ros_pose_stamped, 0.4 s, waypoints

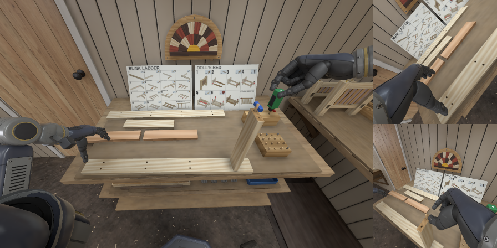R 487 -173 1228, -17 61 -77, 91 39 11, 7, tips 15 31 124, 16 62 125, 7 44 74, -10 40 65, -21 39 59. L 367 422 977, 0 1 -100, -99 14 0, 96, tips 15 9 124, 21 -103 125, 4 -102 126, -12 -103 121, -28 -102 103. Base. Head 10 44. Camera 114 15 1417, 71 13 -69, 18 -98 0
right_pose: {position: {x: 0.4866, y: -0.1726, z: 1.2277}, orientation: {x: -0.501, y: -0.796, z: -0.229, w: 0.250}}
right_gripper: {position: 0.0073}
right_thumb: {thumb_x: 0.0153, thumb_y: 0.0305, thumb_z: 0.1237}
right_index: {index_x: 0.0155, index_y: 0.0617, index_z: 0.1248}
right_middle: {middle_x: 0.0065, middle_y: 0.0439, middle_z: 0.0736}
right_ring: {ring_x: -0.0098, ring_y: 0.0399, ring_z: 0.0652}
right_little: {little_x: -0.0213, little_y: 0.0390, little_z: 0.0589}
left_pose: {position: {x: 0.3668, y: 0.4225, z: 0.9774}, orientation: {x: -0.655, y: 0.756, z: 0.002, w: 0.002}}
left_gripper: {position: 0.0960}
left_thumb: {thumb_x: 0.0151, thumb_y: 0.0092, thumb_z: 0.1240}
left_index: {index_x: 0.0207, index_y: -0.1026, index_z: 0.1252}
left_middle: {middle_x: 0.0041, middle_y: -0.1019, middle_z: 0.1256}
left_ring: {ring_x: -0.0123, ring_y: -0.1029, ring_z: 0.1213}
left_little: {little_x: -0.0283, little_y: -0.1023, little_z: 0.1035}
base: {forward: 0.0000, left: 0.0000, turn_left: 0.000}
head: {pan: 0.181, tilt: 0.763}

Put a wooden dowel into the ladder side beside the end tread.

right_pose: {position: {x: 0.4858, y: -0.1561, z: 1.2162}, orientation: {x: -0.473, y: -0.871, z: -0.092, w: 0.100}}
right_gripper: {position: 0.0082}
right_thumb: {thumb_x: 0.0154, thumb_y: 0.0301, thumb_z: 0.1248}
right_index: {index_x: 0.0155, index_y: 0.0635, index_z: 0.1258}
right_middle: {middle_x: 0.0064, middle_y: 0.0443, middle_z: 0.0742}
right_ring: {ring_x: -0.0096, ring_y: 0.0400, ring_z: 0.0659}
right_little: {little_x: -0.0209, little_y: 0.0388, little_z: 0.0589}
left_pose: {position: {x: 0.3669, y: 0.4227, z: 0.9774}, orientation: {x: -0.655, y: 0.756, z: 0.002, w: 0.002}}
left_thumb: {thumb_x: 0.0152, thumb_y: 0.0091, thumb_z: 0.1241}
left_index: {index_x: 0.0207, index_y: -0.1017, index_z: 0.1252}
left_middle: {middle_x: 0.0042, middle_y: -0.1017, middle_z: 0.1255}
left_ring: {ring_x: -0.0123, ring_y: -0.1030, ring_z: 0.1212}
left_little: {little_x: -0.0283, little_y: -0.1023, little_z: 0.1036}
